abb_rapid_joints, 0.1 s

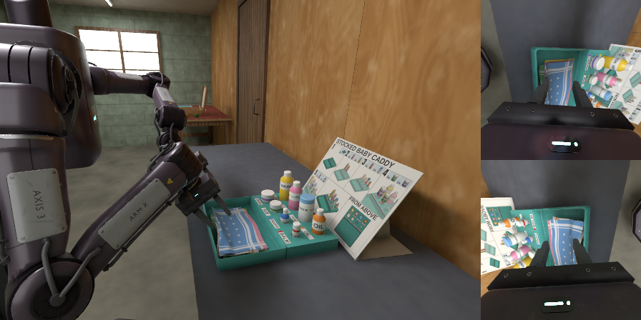R joints -4 23 -19 131 -78 -90 26, 401 -148 130, 56 -10 -82, -80 16 -57, 47. L joints 87 31 -111 122 -62 -49 73, 440 57 130, 57 -11 -81, 80 -16 58, 47. Torso joints 764. Base. Camera 195 -695 493, 42 85 -32, 90 -44 1
T_ROB_R: MoveAbsJ [-3.7,23.0,-19.2,131.0,-77.5,-90.0,25.6], vmax, fine, tool0;
T_ROB_R: g_MoveTo 47.3;
T_ROB_L: MoveAbsJ [87.0,31.1,-111.3,122.4,-61.5,-49.0,72.8], vmax, fine, tool0;
T_ROB_L: g_MoveTo 47.3;
Set_torso [764.3];
Set_base [0.0,0.0,0.0];

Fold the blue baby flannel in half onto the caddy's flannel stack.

T_ROB_R: MoveAbsJ [-8.2,15.6,-12.3,132.4,-72.8,-91.9,11.3], vmax, fine, tool0;
T_ROB_L: MoveAbsJ [88.2,31.4,-109.5,122.5,-64.7,-45.2,74.4], vmax, fine, tool0;
Set_base [0.1,0.0,0.0];
